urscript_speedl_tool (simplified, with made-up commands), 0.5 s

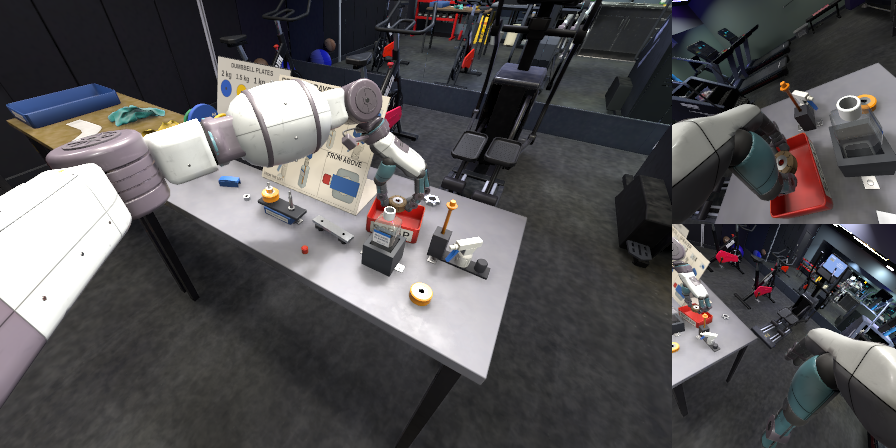R 530 100 122, -1 100 0, 27 0 96, 119, tips 21 -14 152, 30 130 154, 6 130 155. L 152 436 569, 0 100 1, -98 0 19, 37, tips 22 -28 153, 30 -85 155, 6 -85 154. Base. Head 15 42. Camera 1370, 0 67 74, 100 0 0

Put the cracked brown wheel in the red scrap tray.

right: speedl(in_tool([0.000, 0.000, 0.000, 0.00, 0.00, 0.00]), a=5)
right: rq_move(0)
right: set_thumb([0.000, 0.000, 0.000])
right: set_index([0.000, 0.000, 0.000])
right: set_middle([0.000, 0.000, 0.000])
left: speedl(in_tool([-0.006, -0.001, 0.095, 0.00, 0.00, 0.00]), a=5)
left: rq_move(208)
left: set_thumb([0.000, 0.000, 0.000])
left: set_index([0.000, 0.000, 0.000])
left: set_middle([0.000, 0.000, 0.000])
set_base([0.000, 0.000, 0.000])
set_head([0.00, 0.00])
